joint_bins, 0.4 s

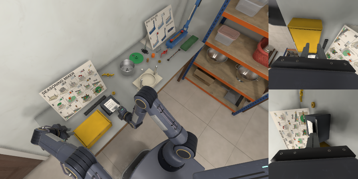R joints -14 62 -14 119 12 -62 -99, 556 -144 101, 88 0 -47, -47 0 -88, 0. L joints -12 61 -43 58 -136 -76 63, 624 187 185, 0 -44 -90, 100 -1 0, 26. Torso joints 571. Base. Camera 196 99 1151, 31 -38 -87, -73 -68 4

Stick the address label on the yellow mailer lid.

112 92 129 146 144 145 115 0 128 128 128 127 128 128 128 60 128 128 128 128
